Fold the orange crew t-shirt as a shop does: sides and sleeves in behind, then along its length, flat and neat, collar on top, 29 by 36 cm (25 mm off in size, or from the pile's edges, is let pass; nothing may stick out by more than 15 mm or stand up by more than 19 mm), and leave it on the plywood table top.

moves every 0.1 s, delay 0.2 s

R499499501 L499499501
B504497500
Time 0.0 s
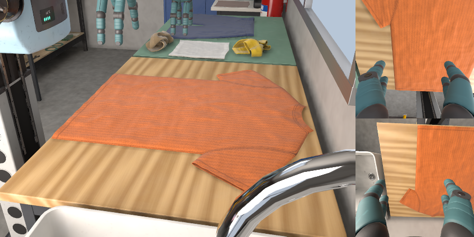C528 R464549444500600500517500598112t519434631i519566631m481566631r481434631e393488415 L501569533500600500483500402112t519566631i519434631m481434631r481566631e466523601

B515490500
B527482500
R504503495 B533478500
B531479500
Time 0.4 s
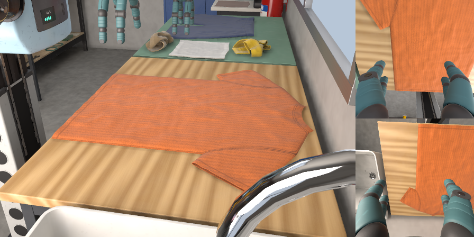C528 R468548441500600499517500598112t519434631i519566631m481566631r481434631e399488410 L505568530500600499483499402112t519566631i519434631m481434631r481566631e472523596

B522485500
B509494500
L491496507
hold
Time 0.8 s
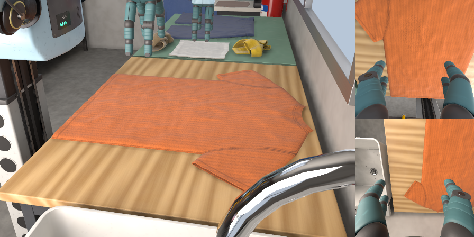C528 R480550429499600501517499598112t519434631i519566631m481566631r481434631e407488402 L516569518499600501483501402112t519566631i519434631m481434631r481566631e480523588

hold
hold
hold
hold
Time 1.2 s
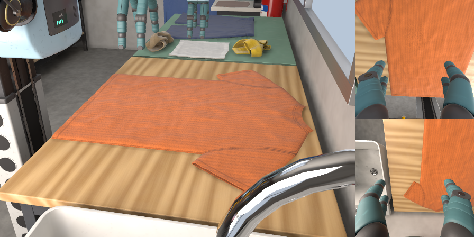C528 R477549432500600500517500598112t519434631i519566631m481566631r481434631e407488403 L514568521500600500483500402112t519566631i519434631m481434631r481566631e480523588

hold
hold
hold
hold
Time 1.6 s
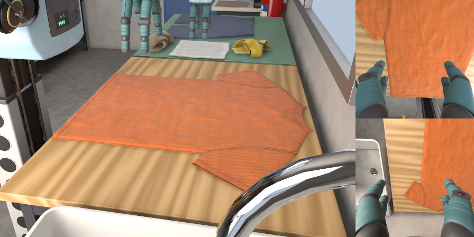C528 R477549431500600500517500598112t519434631i519566631m481566631r481434631e406488402 L514568521500600500483500402112t519566631i519434631m481434631r481566631e480523588

hold
hold
R498499500
R499496496501498498500
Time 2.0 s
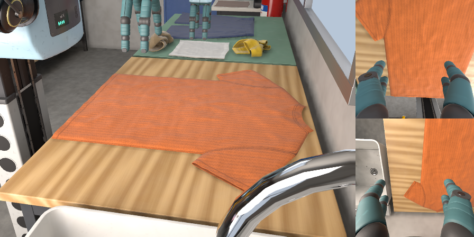C528 R478550431500600500517500598112t519434631i519566631m481566631r481434631e407488402 L515569520500600500483500402112t519566631i519434631m481434631r481566631e480523588

R502492488502496496500e493504495
R504487477503493494500e487506491
R506483467505490491500e482510487
R505481457506486488500e477516483
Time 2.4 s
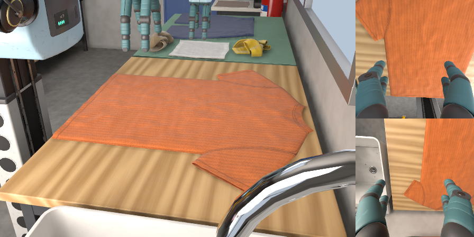C528 R479547427504600502513497599112t519434631i519566631m481566631r481434631e404489401 L514569521500600500483500402112t519566631i519434631m481434631r481566631e480523588

R504480447506483485500e473522479
R501483439505479482500e471529477
R499489431504476480500e471537476
R497501426503474479500e474546475
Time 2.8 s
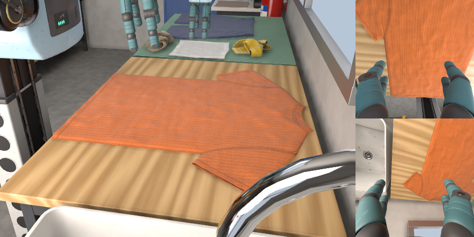C528 R480540410519597512492489599112t519434631i519566631m481566631r481434631e394497393 L514568520500600500483500402112t519566631i519434631m481434631r481566631e480523588

R496518424502472478500e480556475
R499540427500469478500e489565476
R506565438498465479500e502571480
R516586459495460481500e519574484
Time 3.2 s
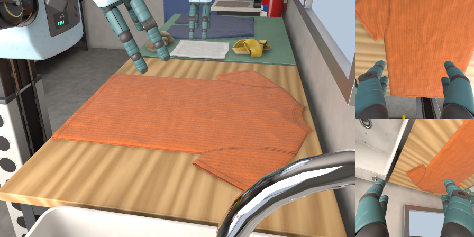C528 R479543387536590524462491592112t519434631i519566631m481566631r481434631e387510387 L514568520500600500483500402112t519566631i519434631m481434631r481566631e480523588

R529599486492455483500e536573492 Le500500499
R541600513488449485500e551566500
R552591538483443485500e565551508
R557577555479438485500e573535516
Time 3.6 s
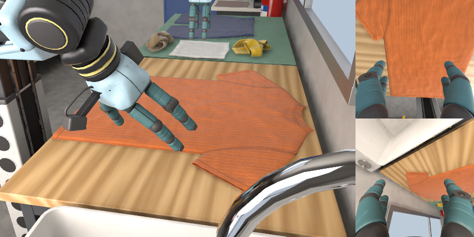C528 R488576374539582542418511556112t519434631i519566631m481566631r481434631e396541381 L514568520500600500483500402112t519566631i519434631m481434631r481566631e480523588

R557560561475435485500e576521523
R554542560472435486500e575505528
R550525553470436487500e570495533
R546509542469440488500e562484534
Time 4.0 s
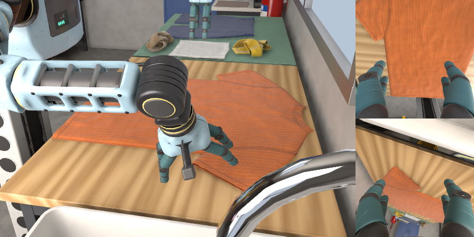C528 R508600393520589542407531479112t519434631i519566631m481566631r481434631e421551387 L515569520500600500483500402112t519566631i519434631m481434631r481566631e480523589

R541497531470445490500e554479535
R535488521471452492500e544476532
R529483513474460494500e535477529
R523481507478469496500e524478524
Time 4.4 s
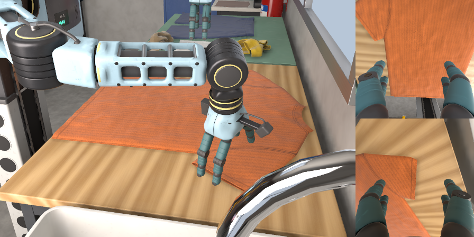C528 R523602404509598518448520417112t519434631i519566631m481566631r481434631e441545398 L514569520500600500483500402112t519566631i519434631m481434631r481566631e480523588

R516483504484478497500
R510488502489487498500
hold
hold
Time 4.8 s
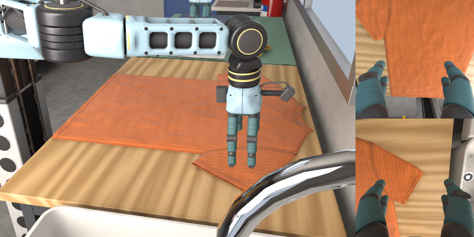C528 R530597405510600500475503403112t519434631i519566631m481566631r481434631e447539403 L514569521500600500483500402112t519566631i519434631m481434631r481566631e480523588

hold
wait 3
R497499501
hold
R497498501
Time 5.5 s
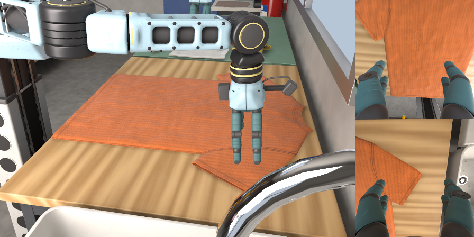C528 R530596405510599498478500402112t519434631i519566631m481566631r481434631e448538404 L514569520500600500483500402112t519566631i519434631m481434631r481566631e480523588

hold
hold
hold
R499500501500501500500t500501500i500499500m500499500r500501500 L490505496t500499500i500501500m500501500r500499500
R498501501t500506502i500491503m500491503r500509503 L482512491t500494502i500509503m500509503r500491503
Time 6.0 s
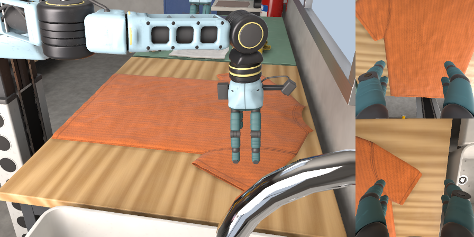C528 R530596405510599498478500402112t519434631i519566631m481566631r481434631e447538404 L514568520500600500483500402112t519566631i519434631m481434631r481566631e480523588

R498503501500503500500t500504500i500496500m500496500r500504500 L474517486500500501500t500496500i500505500m500505500r500495500
R498503501500503501500t500506502i500490503m500490503r500510503 L470519484t500494502i500510503m500510503r500490503
R498503502501504501500t500514503i500477504m500477504r500523504 L466520482500501502500t500485503i500523504m500523504r500477504
R498503502501504501500t500503499i500499499m500499499r500501499 L464522480t500497499i500502499m500502499r500498499
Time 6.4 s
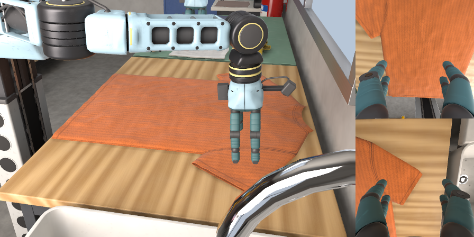C528 R530597406510599497476500403106t519439632i519561632m481561632r481439632e448538404 L508573517500600500483500401106t519562632i519440632m481440632r481561632e480525588

R498504502500505501500t500499498 L461523478500501502500t500501498i500497497m500497497r500503497
R498504502500505501500t500496497i500509496m500509496r500491496 L460523476500500502500t500504497i500492496m500492496r500508496
R497505502500505500500t500501498i500503497m500503497r500497497 L458524475500500502500t500499499i500498498m500498498r500502498
R497505502501505500500t500504500i500498499m500498499r500502499 L456524474500500502500t500496500i500502499m500502499r500498499
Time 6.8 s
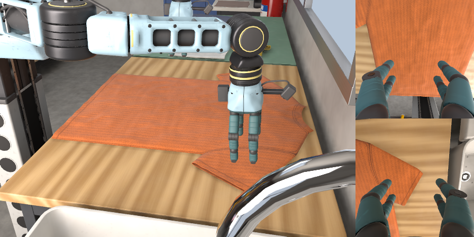C528 R530598406508600498471500404096t519443632i519555633m481555633r481445633e448539405 L496581510498600501482500402095t519557632i519445633m481445633r481555633e482528584

R498505502501505501500t500505500i500497499m500497499r500503499 L455523473500501502500t500496500i500504500m500504500r500496500
R498505502500505501500t500506500i500496500m500496500r500504500 L454523472500501502500t500496500i500504500m500504500r500496500
R498506502500506501500i500496500m500496500r500504500 L453522471500501503500t500496500i500504500m500504500r500496500
R498506502500506501500t500505500i500495500m500495500r500505500 L453522471t500496500i500504500m500504500r500496500
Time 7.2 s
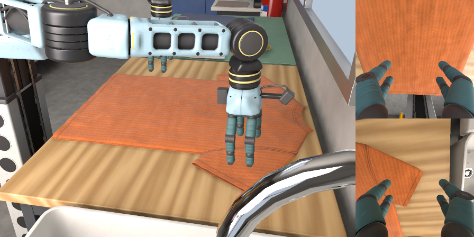C528 R529600406507600498465501406092t519447631i519555631m481555631r481445631e449540405 L480589501496600501481501402091t519553631i519447631m481447631r481553631e484531575

R498506502501506501500t500505500i500495500m500495500r500505500 L453521470499500503500t500496500i500504500m500504500r500496500e502509461
R498507502501506501500t500505500i500495500m500495500r500505500 L454521470t500496500i500504500m500504500r500496500
R498507502500506501500t500505500i500495500m500495500r500505500 L455520471500500502500t500496500i500504500m500504500r500496500
R498507502500506501500t500505500i500495500m500495500r500505500 L456518472500501502500t500496500i500504500m500504500r500496500
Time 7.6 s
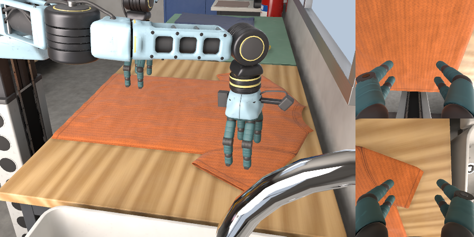C528 R529603407506600498458501409080t519453631i519550631m481550631r481450631e449542406 L464597491493600502481501402082t519549631i519451631m481451631r481549631e485534562

R498507502500506501500t500505500i500495500m500495500r500505500 L458517473500501503500t500496500i500504500m500504500r500496500
R498507502500506501500t500505500i500495500m500495500r500505500 L460516473t500496500i500509500m500509500r500491500
R498507502500506501500t500504500i500495500m500495500r500505500 L461515474499500503500t500496500i500504500m500504500r500496500
R499508502500506501500t500505500i500495500m500495500r500505500 L464514476t500496500i500504500m500504500r500496500
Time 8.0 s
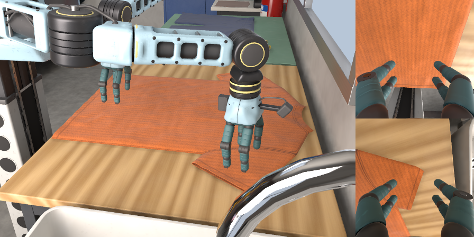C528 R529606407504600498451501413069t519459631i519544631m481544631r481456631e450543407 L448604481491600503480501402073t519544631i519455631m481455631r481545631e483538547

R499508502501506500500t500504500i500495500m500495500r500505500 L466513478499501502500t500495500i500505500m500505500r500495500
R499508502501506500500t500505500i500495500m500495500r500505500 L470512480500501502500t500495500
R498507502501506501500t500504500i500495500m500495500r500505500 L472511481t500495500
R498507502500506501500t500505500i500495500m500495500r500505500 L475510483500500502500t500495500i500505500m500505500r500495500
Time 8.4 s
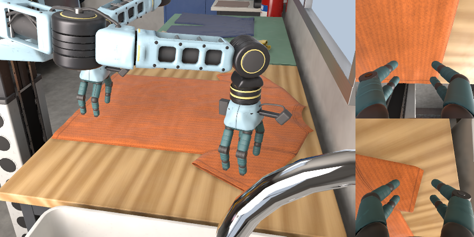C528 R529609407503600499445501416059t519464631i519539631m481539631r481461631e451544408 L436609472488599503480501402062t519539631i519461631m481461631r481539631e478542535

R498507502500506501500t500504500i500495500m500495500r500505500 L478509485499500502500t500495500i500505500m500505500r500495500
R499507502500506501500t500505500i500495500m500495500r500505500 L480509487499500502500t500495500i500505500m500505500r500495500
R499507502500505501500t500504500i500495500m500495500r500505500 L484508490499501502500t500495500i500505500m500505500r500495500
R498507501500505501500t500504500i500495500m500495500r500505500 L486507492500501502500t500495500i500505500m500505500r500495500
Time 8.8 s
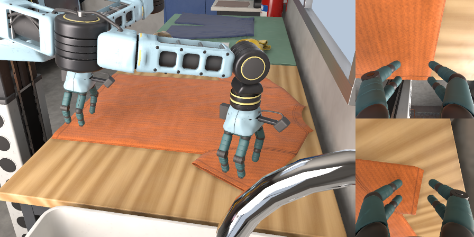C528 R529612408502600499439501421049t519469631i519534631m481534631r481466631e452546409 L427613466486599504479501402051t519533631i519466631m481466631r481534631e474545528

R498507501500505500500i500495500m500495500r500505500 L489506493t500495500i500506500m500506500r500495500
R498506501500505500500i500497500m500497500r500503500 L491505494500500502500t500497499i500504499m500504499r500496499
R499506501500504500500t500507499i500489498m500489498r500511498 L493505496t500491498i500514497m500514497r500486497
R499505502500503501500t500503499i500496499m500496499r500504499 L495505498t500497499i500505499m500505499r500495499
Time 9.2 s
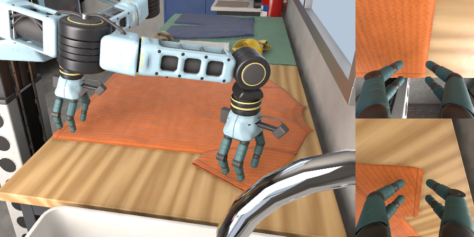C528 R529615408501600500434500425039t519473631i519529631m481529631r481471631e452547410 L423615463484599504478500402040t519528631i519471631m481471631r481529631e471547524

R499505502500503501500t500499500i500499500m500499500r500501500 L497504500500500501500t500493499i500511498m500511498r500490498
R499504501500503500500 L498503500t500504501i500495501m500495501r500504501
R498502501500502500500 Lt500504501r500505501
hold
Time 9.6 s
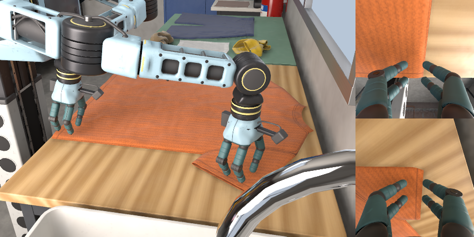C528 R529617408500600500431500428032t519476631i519524630m481524630r481476630e453548412 L421617462482598504478500402025t519521630i519480630m481480630r481520630e470548524

hold
hold
hold
hold
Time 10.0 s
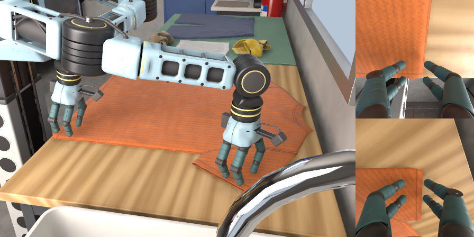C528 R529618408500600500430500428035t519474631i519525631m481525631r481475631e453548412 L421617462482598504478500402036t519526631i519474631m481474631r481526631e470548523

hold
R499499501 L498499502
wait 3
R498501502 L499501502
R499503502 L499503502
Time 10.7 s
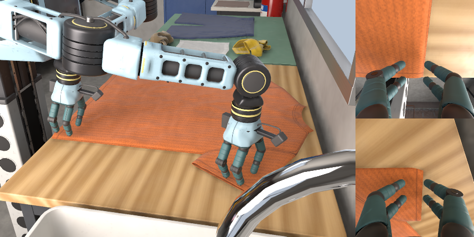C528 R529618408500600500430500428035t519474631i519525631m481525631r481475631e453548412 L421617462482598504478500402036t519526631i519474631m481474631r481526631e470548524

R499504502 L500505502
R499505502 L500506501
R499506501 L500506501
R499507501 L499506501
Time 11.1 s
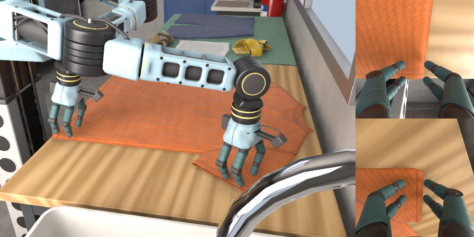C528 R529619408500600500430500428035t519474631i519525631m481525631r481475631e454549413 L421619462482598504479500402036t519526631i519474631m481474631r481526631e470549524

R499507501 L499506502
R499506502 L499506502
R499505502 L499506502
R498504502 L500505501
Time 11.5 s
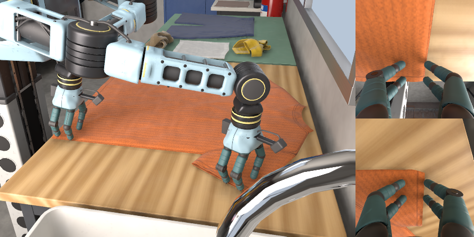C528 R529622408500600500430500428035t519474631i519525631m481525631r481475631e454550415 L421621462482598504478500402036t519526631i519474631m481474631r481526631e470550524

R498504502
hold
Rr500498501
Li500499501
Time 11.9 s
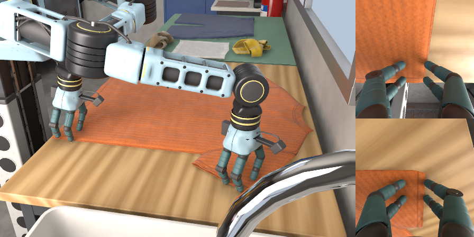C528 R529622408501600500430501429035t519475631i519526631m481526631r481475630e454551415 L421622462482598504478500402035t519526631i519474630m481474631r481526631e469550523

Rt500499501
Ri500499500m500499500r500499501
R499502501t500504499i500492498m500492498r500506499 L500502502t500495499i500507499m500508498r500492498
Rt500509498i500485496m500485496r500514497 Lt500489497i500517496m500518495r500482495
R499502502t500516495i500476491m500476491r500524491 L500501503t500480493i500529489m500529488r500471488
Rt500520493i500472487m500472487r500529487 Lt500476490i500535483m500534483r500467483
R499500501i500479491m500479491r500522490 L499500503t500483494i500524489m500522489r500478489
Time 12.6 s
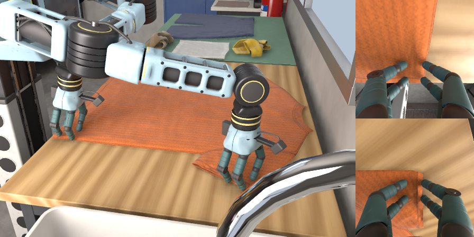C528 R530623408501600500430501428021t519480630i519517629m481517629r481482629e455551415 L421622463482598504479501402021t519519629i519482629m481484629r481516629e470550524

R499499502t500507498i500491497m500488495r500513495 Lt500494500i500508498m500509498r500491498
R499499503t500505500i500494499m500491498r500509498 Lt500500502i500500502m500500502r500500502
R499499503500500500500t500506499i500493498m500490496r500511496 L500500503t500502502i500496503m500496503r500503503
R500499503m500489496r500511496 L500500503t500502502r500503503
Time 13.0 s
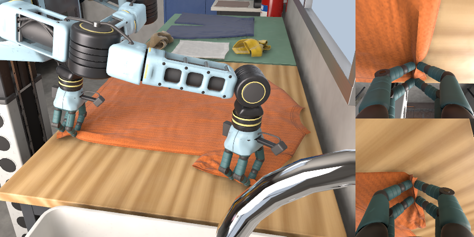C528 R530623409500600500430500428001t519489628i519506626m481509627r481491627e455551416 L421622463482598504479500402000t518510628i519493626m481494626r481506626e470550524

R500500503t500508498i500490496m500487495r500513495 L500500503i500498502m500498502
R500500503t500508497r500513494 L500500503t500500501m500500501r500500501
Rt500511495i500485493m500482491r500518491 L500500503t500497499i500503499m500504499r500496498
R500500503t500518490i500476485m500473483r500527483 L500500503t500491497i500510496m500512495r500488495
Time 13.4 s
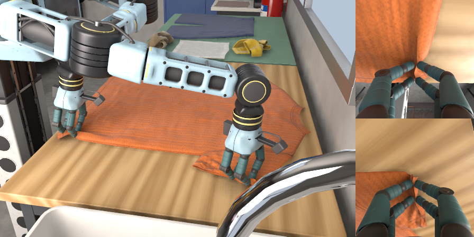C528 R530623409500600500430500429001t519489629i519506627m481509628r481492628e455551417 L421622464482598504478500402004t518512629i519491628m481491628r481509629e470550525

Rt500518491 L500500503t500488495i500516492m500517491r500483491
R500500503m500474484 L500500503t500494498i500508497m500508497r500492497
Ri500476486 Lt500496499i500506498m500505498r500495498
Ri500477486r500526484 Li500505499m500504499r500496499
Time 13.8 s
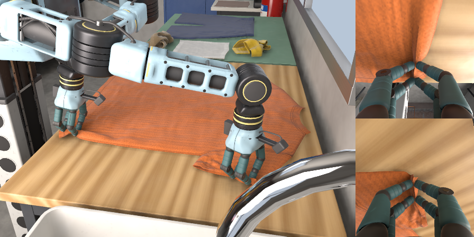C528 R531623409500600500430500429000t519490629i519506627m481508628r481492628e456551418 L421622465482598504478500402000t518509629i519493628m481494628r481506628e471550525

Rt500519490i500474484m500472482r500529482 Lt500495498i500507497m500507497r500493497
Rt500521489i500473482m500470480r500530480 Lt500492497i500511495m500511495r500489495
Ri500472481r500531479 Lt500491496i500512494m500512494r500488494
R499500502t500521488m500469479
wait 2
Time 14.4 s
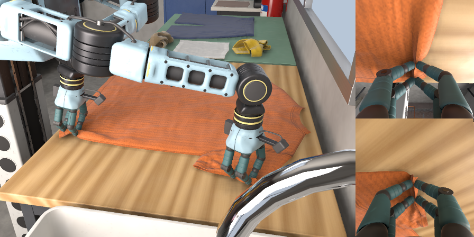C528 R531623410500600500430500429000t519490629i519506627m481508628r481492628e456551419 L421622465482598504478500402000t518509629i519493628m481494628r481506628e471550525

hold
hold
R498495501499500498500 L499499502
R498490502497500497500 L499497502500500501500
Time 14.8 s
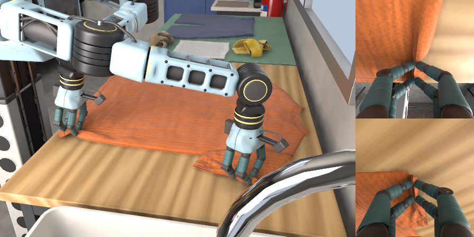C528 R531623410500600500430500429000t519490629i519506627m481508628r481492628e456551419 L421622465482598504478500402000t518509629i519493628m481494628r481506628e471550525

R498484503496500496500 L499496502
R498481505495499495500 L499495502
R498478507495498494500 L499494503500500501500
R499476509494497493500 L500493503
